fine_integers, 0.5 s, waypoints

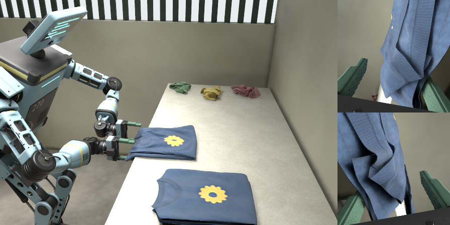R 576 -94 810, 100 -1 -3, 3 0 100, 80. L 570 80 811, 100 -2 -3, -3 0 -100, 80. Base. Camera 897 -1237 1540, -12 90 -41, 99 13 0
57590,-9356,80969,12356,12253,11846,7979,56979,7961,81143,-12181,12432,-12120,8004,0,0,0

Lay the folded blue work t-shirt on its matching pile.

57647,-9427,80971,12359,12258,11841,712,57089,7967,81259,-12180,12430,-12120,487,6,0,0
